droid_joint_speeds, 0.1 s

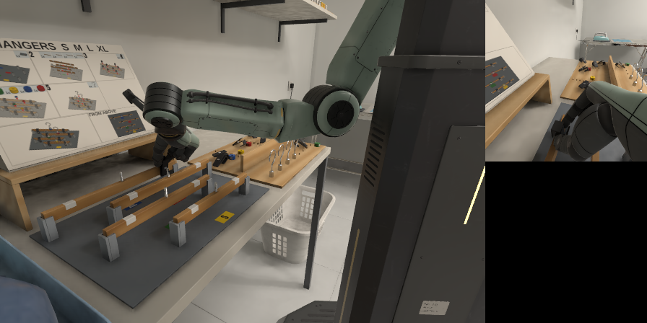R joints -103 19 80 -50 -100 135, 141 569 85, 27 50 -82, 88 -48 0, 8, tips 21 36 148, 22 72 150, 8 54 76, -13 52 67. Torso joints 683. Base. Camera -544 335 346, 93 3 -36, 3 -100 2

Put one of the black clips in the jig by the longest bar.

[-0.01, 0.01, -0.04, 0.00, 0.01, 0.02, 1.00, 0.000, 0.000, 0.000, 0.000, 0.000, 0.000, 0.000, 0.000, 0.000, 0.000, 0.000, 0.000, 0.000, 0.000, 0.000, 0.00]
